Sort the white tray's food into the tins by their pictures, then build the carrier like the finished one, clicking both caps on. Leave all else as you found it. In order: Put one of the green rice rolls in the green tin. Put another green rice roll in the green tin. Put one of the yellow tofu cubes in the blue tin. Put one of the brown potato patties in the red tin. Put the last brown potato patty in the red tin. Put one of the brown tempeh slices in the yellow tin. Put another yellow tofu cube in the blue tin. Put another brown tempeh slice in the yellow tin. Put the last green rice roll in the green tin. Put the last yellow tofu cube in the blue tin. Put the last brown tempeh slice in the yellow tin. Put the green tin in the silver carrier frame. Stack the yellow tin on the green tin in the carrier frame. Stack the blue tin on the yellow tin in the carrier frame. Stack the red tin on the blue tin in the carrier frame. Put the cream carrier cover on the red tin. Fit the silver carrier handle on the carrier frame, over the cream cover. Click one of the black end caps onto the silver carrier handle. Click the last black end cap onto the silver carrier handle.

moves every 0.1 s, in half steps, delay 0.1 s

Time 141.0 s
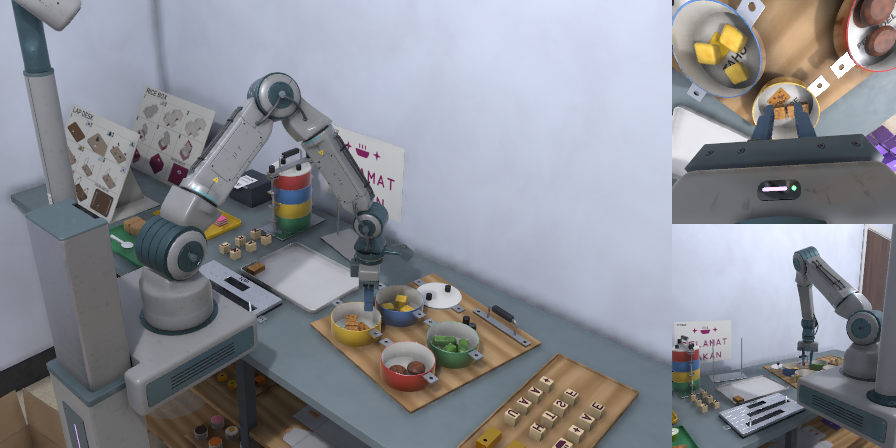C529 R519752609500600500492500400028e466623618

R455492545500478500500
R456496543500468500500
R459498539500464500500
R460498538500464500500
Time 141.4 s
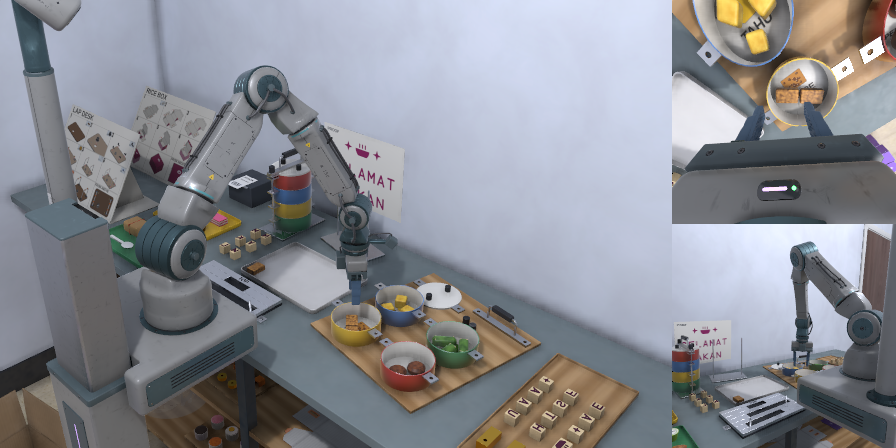C529 R510750618501600500511500401056e459620620

R461500536498462501500
R463500535498462501500
R463500535501462502500
R461500536501462502500
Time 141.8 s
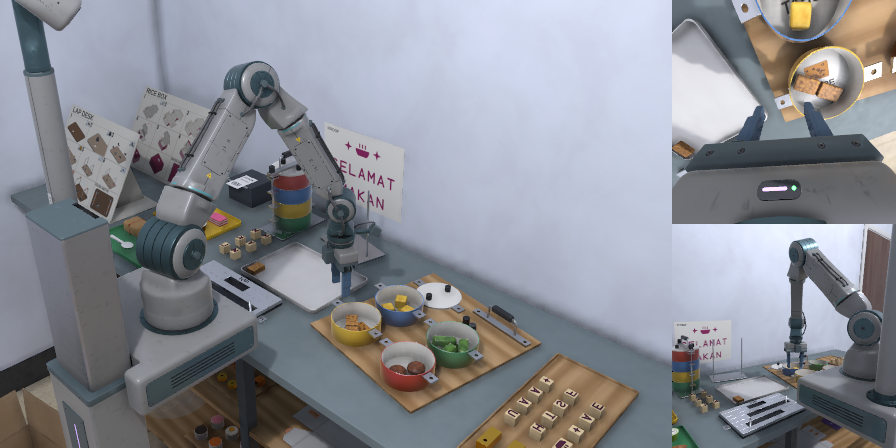C529 R501750626500600499538499408056e454618621

R463500535500464500500
R462500537500464500500
R461500536500462500500
R463500535500462500500
